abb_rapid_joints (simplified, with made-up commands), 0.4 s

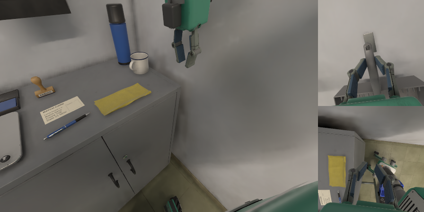R joints 167 12 32 111 -29 -69 -63, 400 -197 1084, 5 -17 -99, -97 -26 0, 22. L joints 117 14 106 62 16 77 59, 723 205 1446, 92 37 11, 37 -93 0, 23. Torso joints 220. Base. Camera 121 -27 1227, 68 -24 -70, -33 -94 0
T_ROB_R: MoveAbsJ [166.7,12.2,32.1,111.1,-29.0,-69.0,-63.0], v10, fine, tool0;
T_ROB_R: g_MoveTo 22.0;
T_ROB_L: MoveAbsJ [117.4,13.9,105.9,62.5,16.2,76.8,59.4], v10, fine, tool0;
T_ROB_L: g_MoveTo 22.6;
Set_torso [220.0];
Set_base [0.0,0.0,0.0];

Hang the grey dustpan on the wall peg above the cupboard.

T_ROB_L: MoveAbsJ [116.6,14.3,104.9,62.3,13.9,74.5,61.2], v20, fine, tool0;
T_ROB_L: g_MoveTo 0.0;
